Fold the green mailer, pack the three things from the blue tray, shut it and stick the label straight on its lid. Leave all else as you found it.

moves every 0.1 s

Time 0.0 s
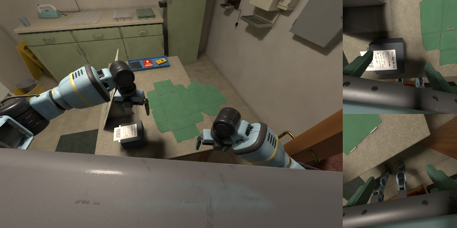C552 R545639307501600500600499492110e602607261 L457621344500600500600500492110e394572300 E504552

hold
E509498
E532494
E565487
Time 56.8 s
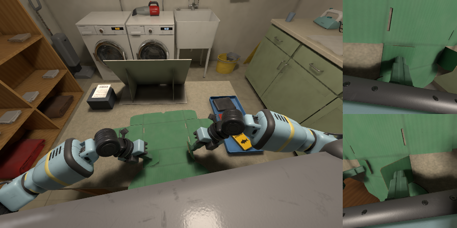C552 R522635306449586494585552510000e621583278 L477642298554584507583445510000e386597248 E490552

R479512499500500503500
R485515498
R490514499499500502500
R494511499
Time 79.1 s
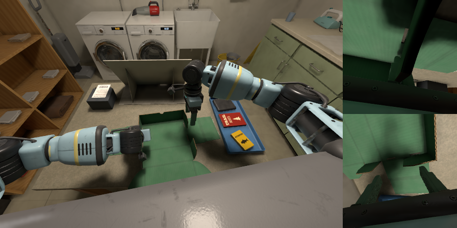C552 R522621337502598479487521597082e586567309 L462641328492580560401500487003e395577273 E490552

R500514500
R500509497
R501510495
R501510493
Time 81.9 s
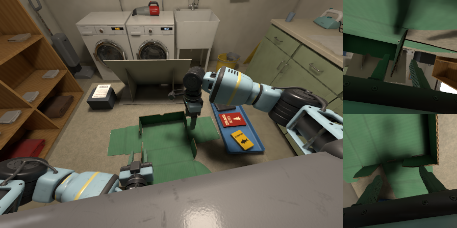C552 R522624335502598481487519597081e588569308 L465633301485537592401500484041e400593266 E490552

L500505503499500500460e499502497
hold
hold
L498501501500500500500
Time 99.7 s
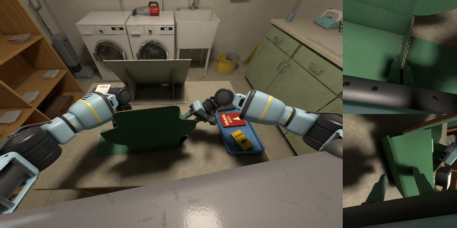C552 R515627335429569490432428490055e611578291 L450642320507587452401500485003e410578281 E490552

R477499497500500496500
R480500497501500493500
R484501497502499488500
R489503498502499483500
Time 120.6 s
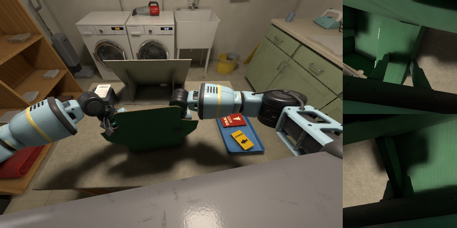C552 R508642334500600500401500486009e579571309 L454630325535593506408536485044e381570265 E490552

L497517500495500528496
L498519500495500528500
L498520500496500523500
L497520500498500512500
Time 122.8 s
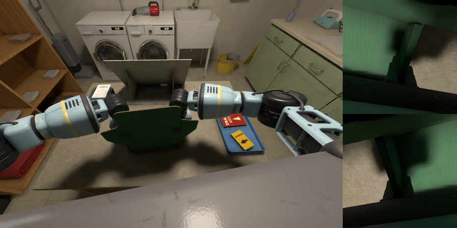C552 R508642334500600500401500485009e579571309 L450641324500600500401500485009e393568276 E490552

L500503501
L500504500
L500504500
L500506500
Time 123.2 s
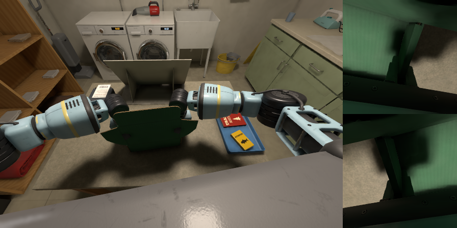C552 R508642334500600500401500486009e579571309 L450641324500600500401500484010e393568276 E490552

L500507500
L500508500
L500508500
hold
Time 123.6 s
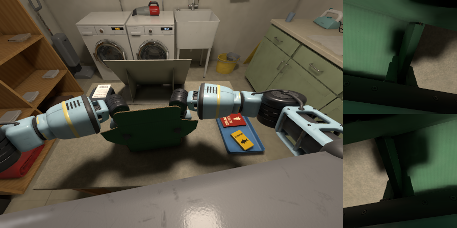C552 R508642334500600500401500486009e579571309 L450642324500600501401500484010e393569276 E490552

hold
hold
R500501501
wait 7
R500501501500500500523 L500506500499500500490
hold
hold
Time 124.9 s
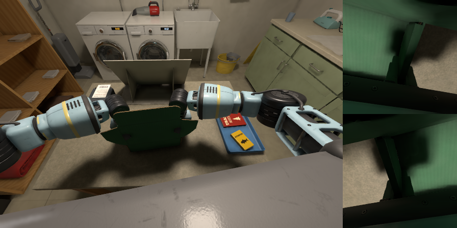C552 R508642334500600500401500486009e579571309 L450642324500600500401500485009e393569276 E490552

hold
hold
hold
hold
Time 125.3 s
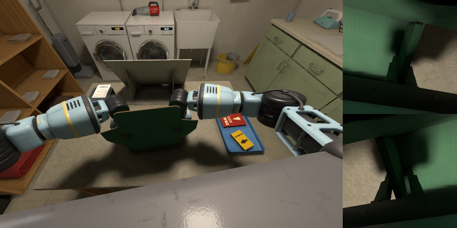C552 R508642334500600500401500486032e579571309 L450642324500600500401500485009e393569276 E490552

hold
R500495500
R500475500
R501454500
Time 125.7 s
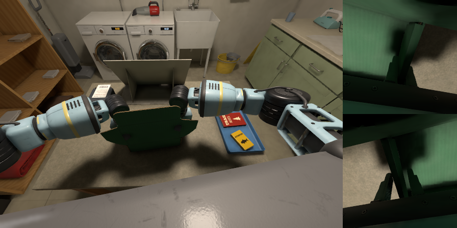C552 R508634334500600501401500486032e580569310 L450642324500600500401500485009e393569276 E490552

R501445501499500500500
R506449502499500500497
R526467507
R547485513e539487491
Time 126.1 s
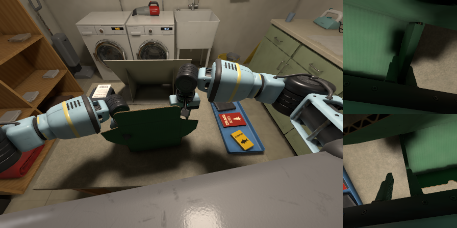C552 R516616335500600500401500486029e586560311 L451642324500600500401500485009e394569276 E490552

R556495515e544490486
R556495515500501500540e542491483
R554495514500504500540
R552497513499509500540
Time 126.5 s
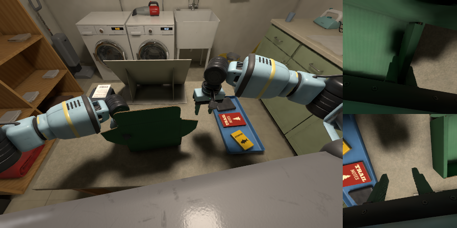C552 R540614341499600500400499490059e604556304 L450642324500600500401500485009e393569276 E490552

R548501511499520499540
R543504510500532499535 L500505499
R539505509500539500500 L500502500500499500500
R537506508500541500500 L500497500
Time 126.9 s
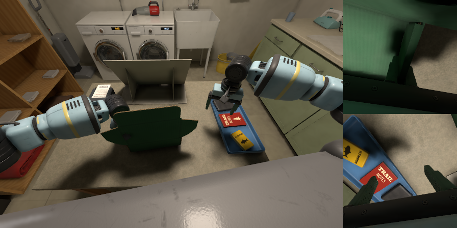C552 R559615345499600500408499538101e616556295 L450642324500600500401500484009e393569276 E490552

R537507506499542499500e517497486 L500489500
R537506506500542499500 L500481498500499500500
R538506507500543499500 L501476492500493500500
R538507507500543500500 L503475486500486500500
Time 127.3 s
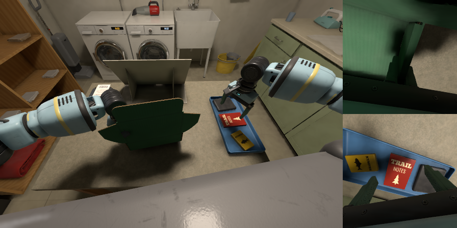C552 R575618347500600500449500586101e623555289 L451633322499600501403499476009e391566275 E490552

R538507506500542500500 L505485480500480500500
R534506505500538500500 L507496476500477500500
R520504503499523500500 L510501473500473499500
R506502501499508500500 L514501473500469499500
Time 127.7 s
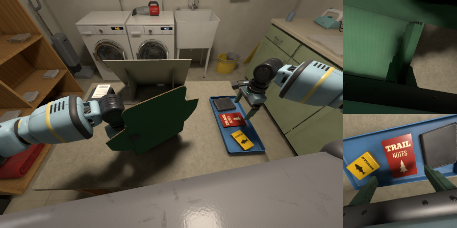C552 R587620349499600499491500600101e627555284 L454630311499600501419500442009e388567273 E490552

L519501474500467500500
L524501474500464500500e510510503
R500500500 L529500476500462500500
L532500480500461500500
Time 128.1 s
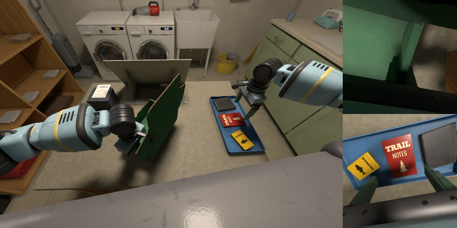C552 R586620349499600499491500600101e626555285 L465631301499600500461500408009e392571274 E490552

L536501486500459499500
L539501492501457499500
L539501499501457500500
L538500505501457500500
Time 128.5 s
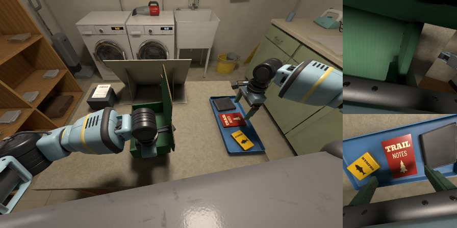C552 R586620349499600499491501600101e626556284 L482631298499600500524500403009e406580278 E490552

L536500512501457500500
L533500518501458500500
L529499523501458500500e534505507
L524500526501460500500e531502506
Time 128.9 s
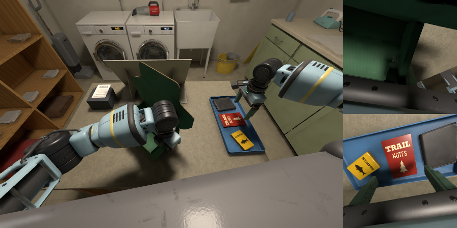C552 R586620349499600499491501600101e626556284 L495631307499600499577500436009e422584281 E490552

L518499529501462500500e527501505
L513500530501463500500e524500503
L508500530501466500500e520498503
L504499528501469500500
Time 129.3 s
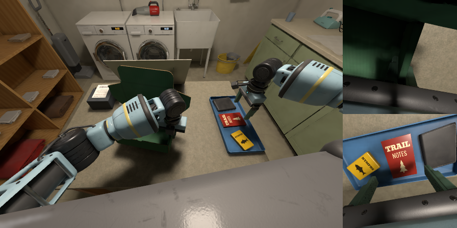C552 R586620349499600500491500600101e626556285 L500631318500600499598500479009e433584283 E490552

L500500525501472500500
L498499523501475500500
L497500519501480500500
L496503515501485501500
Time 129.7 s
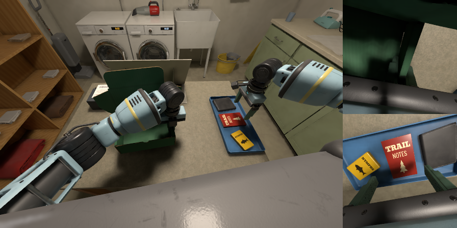C552 R586620349499600499491501600101e626556285 L499631329501600499598499520009e437583284 E490552

L497514508501492501500
L500524502500497500500
L500525500
L500518500
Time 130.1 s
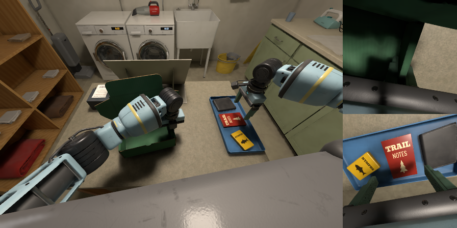C552 R586620349499600499491501600101e626556285 L499640330501600499597500525009e439586282 E490552

L500510500
L500505500
hold
hold
hold
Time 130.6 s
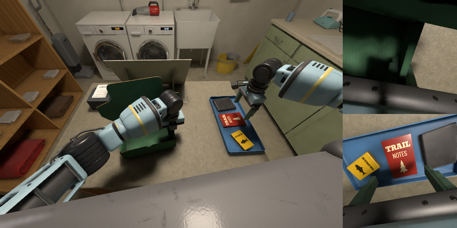C552 R586620349499600499491501600101e626556285 L499642330500600500597500525009e440587282 E490552

hold
hold
R500499500
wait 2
R500502500 L499501500500500500523
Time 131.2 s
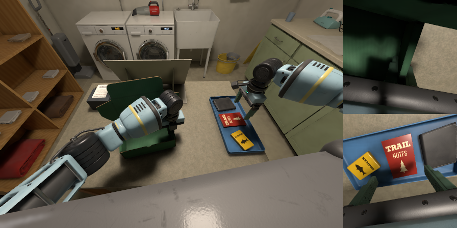C552 R586620349499600499491501600101e626555285 L499642330500600500597500525009e440587282 E490552

R497514501
R493526502500499500500 L500497500499500500500
R493530502 L501476500
R495528502e494507505 L501453500e495481511
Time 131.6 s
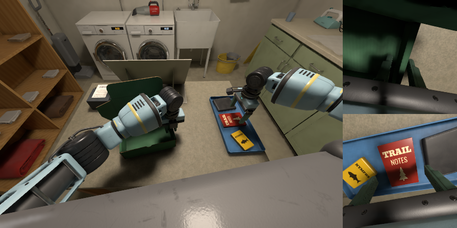C552 R584629350499600499490501600101e624559286 L499638330500600499597500525032e439586282 E490552

R497524500 L500443499e494476513
R499519500 L498446496e492474513
R499517500 L489459479e473475509
R500515500 L476473461500500501497e452475505
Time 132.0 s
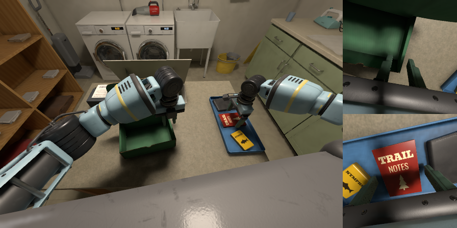C552 R583639350499600499490501600101e622562287 L496614324500600500597500525032e432575287 E490552

R500513500 L461484458e440472500
R499512500501500500494 L450488464e437475492
R500507500 L442489473e437476484
R500504499500500500494 L437490478e437482476
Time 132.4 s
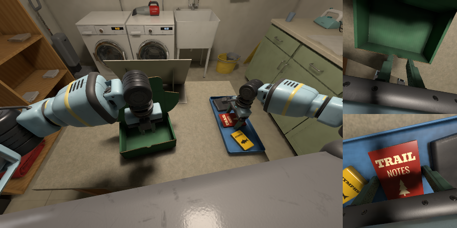C552 R584643350499600500490500600089e622563288 L474608310500600501597500525029e406564284 E490552

R500501500 L435490480e440489469
R500500500500500500494 L436490482499502499525e445492463
R500499500 L444489488500510499500
R500499500500500500494 L454487495501521499500
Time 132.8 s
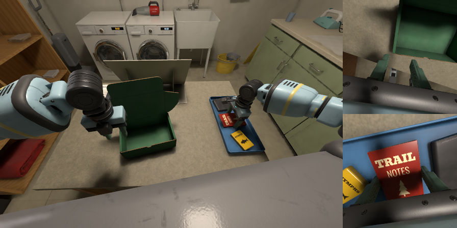C552 R584643350499600500490500600085e622564288 L449604304501600501599499514053e383560270 E490552

L464485502501533498500
L472482508502541497500
L476482510503545497500
L477482510504546497500
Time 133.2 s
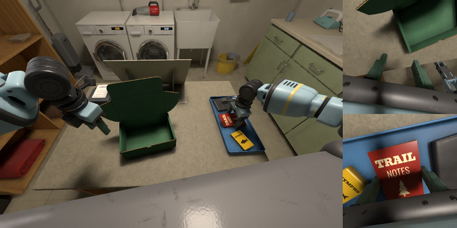C552 R584643350499600500490500600085e621564288 L436596307506600503589496455054e373555261 E490552

L476482510504545497500e488489486
L476482510504546497500e490489488
L477482509504546497500e492492490
L479483509504543497500e495494493
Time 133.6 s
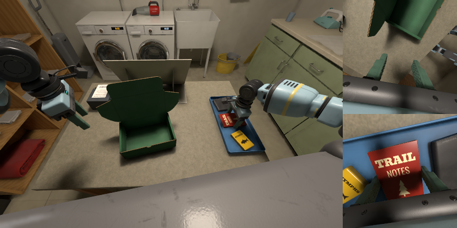C552 R584643350499600500490500600085e622563288 L426588311513599502540497409054e369551255 E490552

L487490506503527498500
L496497502501510500500
hold
hold
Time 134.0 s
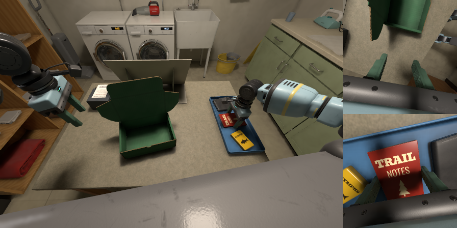C552 R584643350499600500490500600085e621564288 L424586312514599502525498403054e368550254 E490552

R500487501
R500474501
R500464500
R499461499
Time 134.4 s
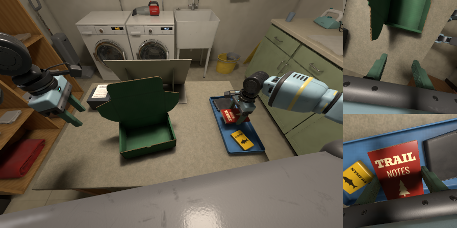C552 R583631350499600500490500600085e623560287 L424586312514599502525498403054e368550254 E490552

R493461497
R485467493499499499500
R471479487500498499500
R457490482500498500500e491498510
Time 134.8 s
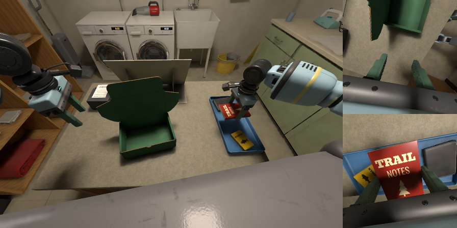C552 R574619346500600500489500599085e624556287 L424587312514599502525498403054e368550254 E490552

R449497479500498500500e487501514
R448499478499498500500
R448500477499498500500
R447499477500498501500
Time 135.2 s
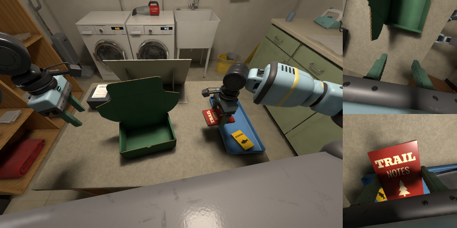C552 R551618336500600500486500599085e617558294 L424586312514599502525498403054e368550254 E490552

R447500478500498501500
R448499480500498500500e468505521
R447499485500498500500e462504522
R446499489500497500500e458505521
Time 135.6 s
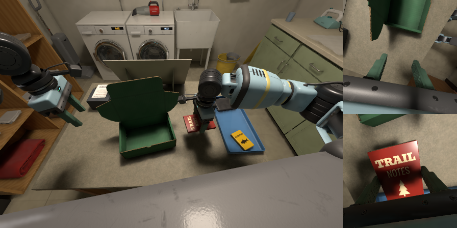C552 R528619329500600500483500598085e603561303 L424586312514599502525498403054e368550254 E490552

R446499491e455505519
R445498492500498500500e453504517
R446498493500498501500e452503514
R446499493500498501500
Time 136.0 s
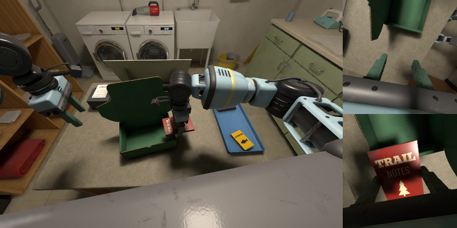C552 R504618326500600500480500598085e582563311 L424587312514599502525498403054e368550254 E490552

R446498493500498500500
R446498493500498500500
R447499493500498500500
R451502493501498501500
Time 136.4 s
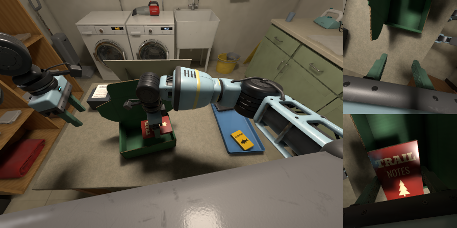C552 R481618323500600499477501597085e559564313 L424587312514599502525498403054e368550254 E490552

R463513495501498501500
R477525497
R490535498e488514494 L500500500
R497539500e495515494
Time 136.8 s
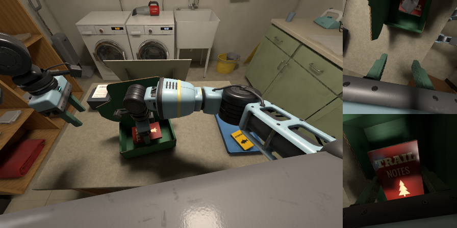C552 R472630322500600500475500597085e548568310 L424587312514599502525498403054e368550254 E490552

R500535500e498516494
R500529500e498514495
R500521500
R501515500
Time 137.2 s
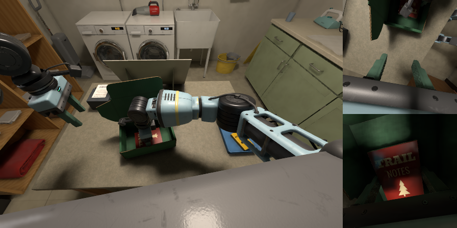C552 R472641322500600500475500597085e547574308 L424586312514599502525498403054e368550254 E490552

R500507500
R500502500
hold
hold
R500500500500500500514
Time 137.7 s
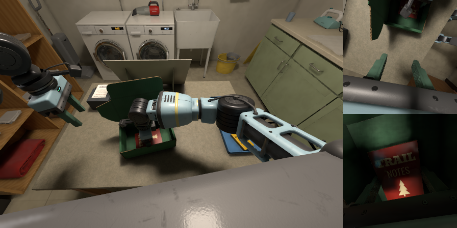C552 R472643322500600500475500597086e546575308 L424586312514599502525498403054e368550254 E490552

hold
hold
hold
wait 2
R500479500
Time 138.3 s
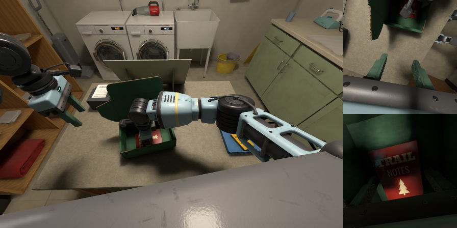C552 R472642322500600500475500597099e546575308 L424586312514599502525498403054e368550254 E490552

R501458500
R503450501
R508456500500500500509
R523468501e523483509
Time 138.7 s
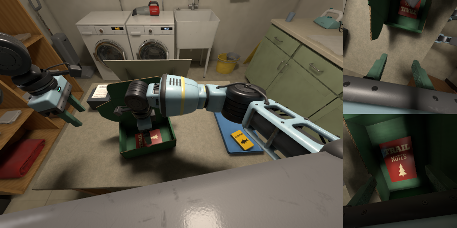C552 R475622322499600500475499597108e550567311 L424586312514599502525498403054e368550254 E490552

R539482502e539489507
R554493503499501499500e552496503
R561498504e559498499
R563501506499501500500e560498494
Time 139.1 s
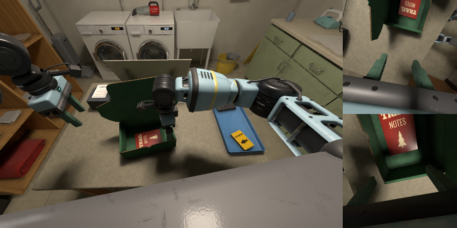C552 R495619323500600500476500597108e571564313 L424586312514599502525498403054e368550254 E490552

R561500510500501500500
R556500519
R552502528
R550501535499501499500
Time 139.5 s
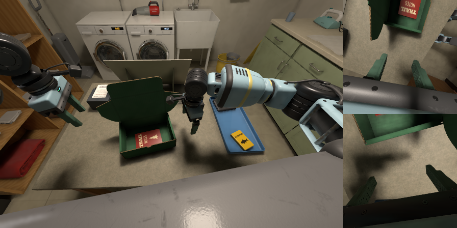C552 R523619333500600500477500597108e593562307 L424587312514599502525498403054e368550254 E490552

R548501536
R547501537500501500500
R548501538501501500500e521492491
R548501538501501500500e516492493
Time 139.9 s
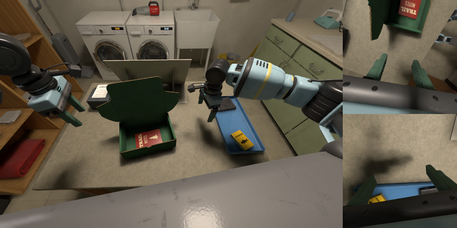C552 R541619346500600499478500598108e604559303 L424586312514599502525498403054e368550254 E490552

R548501537500501500500e512494494
R547500537500501500500
R547500537
R548501538501501500500
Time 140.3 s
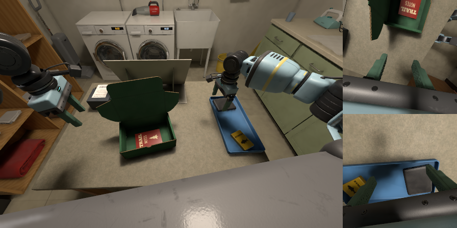C552 R565620364499600499480501598108e607558301 L424586312514599502525498403054e368550254 E490552

R547501538
R546501536501501499500
R543500534
R528500523
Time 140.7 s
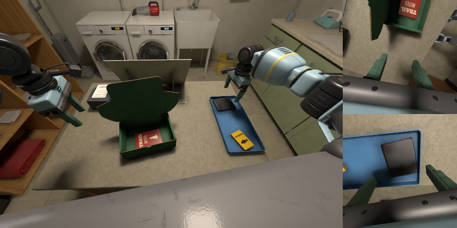C552 R585620379499600499481500598108e602557304 L424586312514599502525498403054e368550254 E490552

R510500509
hold
R499500500
R499502500500501500494
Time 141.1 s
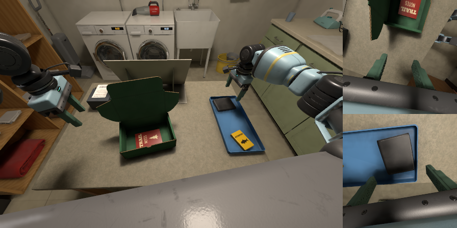C552 R585620380500600500481500598108e601557305 L424586312514599502525498403054e368550254 E490552

R495514499
R489529497500500500494e495510501
R487536495
R488534496500500500494
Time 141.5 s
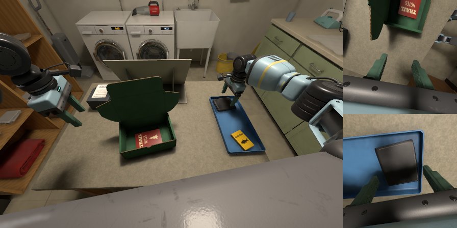C552 R581632378500600500481500598090e599561305 L424586312514599502525498403054e368550254 E490552

R493528497
R496522499500500500494
R499512500
R500504499500500500494
